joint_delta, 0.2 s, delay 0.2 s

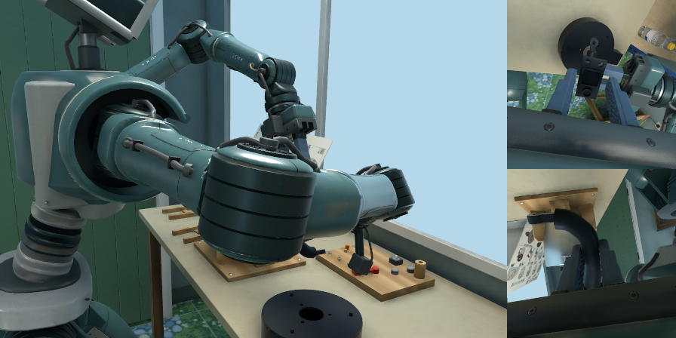R joints 76 86 -88 114 -36 70 88, 324 -239 943, -17 84 -52, -98 -21 -3, 19. L joints 125 -3 -109 90 -45 46 86, 362 -184 1029, -2 -46 -89, 16 -88 45, 38. Torso joints 342. Base. Camera -63 -829 1207, 45 87 -21, 89 -46 1

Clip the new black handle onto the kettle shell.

R500500500500500500500481 L473472489477492485494500 B500500500
